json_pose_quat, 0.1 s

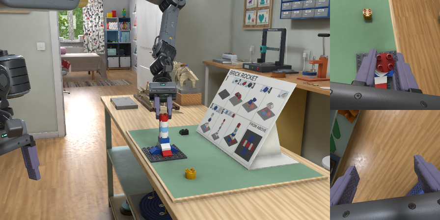R 532 -311 933, 7 10 -99, 22 -97 -8, 94. L 393 249 953, 54 -48 -69, -66 -75 -1, 31. Base. Camera 1183 -525 1235, -69 68 -23, 70 71 0
{"right": {"position": [0.532, -0.311, 0.933], "rotation": [0.047, -0.992, -0.110, -0.042], "gripper": 0.094}, "left": {"position": [0.393, 0.249, 0.953], "rotation": [0.137, 0.860, -0.327, 0.367], "gripper": 0.031}, "base": [0.000, 0.000, 0.000]}

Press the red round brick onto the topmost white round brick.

{"left": {"position": [0.388, 0.251, 0.941], "rotation": [0.132, 0.864, -0.329, 0.356], "gripper": 0.000}}
